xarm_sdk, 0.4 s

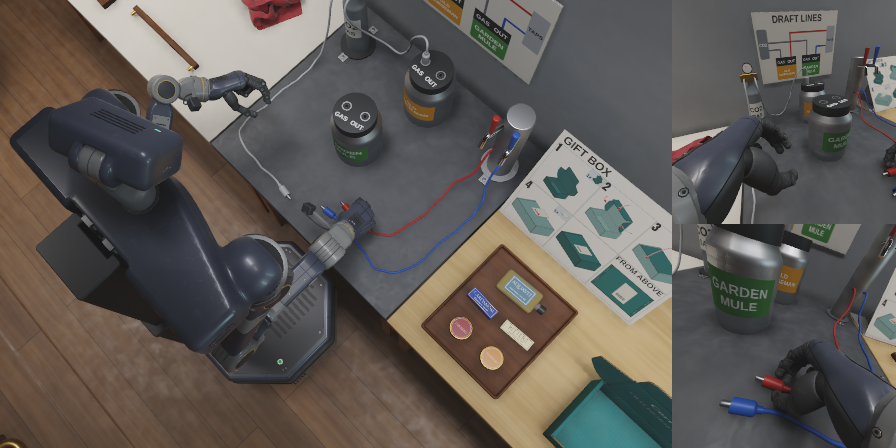R 370 -127 18, 13 35 -93, 99 -12 9, 17, tips 15 27 124, 24 61 125, 7 56 126, -10 40 67, -22 39 60. L 371 192 192, 22 -57 -79, -97 0 -26, 31, tips 15 -24 125, 24 -70 125, 6 -70 125, -10 -40 66, -22 -39 59. Base. Camera 89 -535 1556, 14 26 -96, 71 -70 -8
right.set_servo_cartesian([369.8, -126.9, 17.6, 174.4, -20.9, 85.0])
right.set_gripper_position(147)
right.move_thumb(15.0, 27.2, 124.5)
right.move_index(23.9, 61.4, 124.9)
right.move_middle(6.6, 56.3, 125.7)
right.move_ring(-10.1, 40.2, 66.6)
right.move_little(-21.5, 39.2, 60.0)
left.set_servo_cartesian([371.2, 191.8, 191.8, -161.7, -33.5, -100.1])
left.set_gripper_position(275)
left.move_thumb(14.9, -23.7, 124.5)
left.move_index(23.7, -69.7, 125.3)
left.move_middle(6.4, -69.9, 125.3)
left.move_ring(-10.3, -40.5, 65.6)
left.move_little(-21.8, -39.2, 59.3)
base.move(0.0, 0.0, 0.0)

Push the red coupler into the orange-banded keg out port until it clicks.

right.set_servo_cartesian([367.3, -126.5, 13.6, 175.1, -20.9, 84.9])
right.set_gripper_position(0)
right.move_thumb(18.0, 57.2, 113.6)
right.move_index(21.7, 47.8, 120.8)
right.move_middle(5.2, 43.4, 118.3)
right.move_ring(-10.1, 40.2, 62.8)
right.move_little(-20.5, 39.8, 56.2)
left.set_servo_cartesian([371.4, 191.8, 191.8, -161.7, -33.5, -100.1])
left.set_gripper_position(274)
left.move_thumb(15.2, -24.5, 124.5)
left.move_index(23.6, -69.5, 125.0)
left.move_middle(6.4, -70.1, 125.3)
left.move_ring(-10.3, -41.0, 66.1)
left.move_little(-21.4, -39.1, 59.2)
base.move(-0.1, -0.1, 0.0)
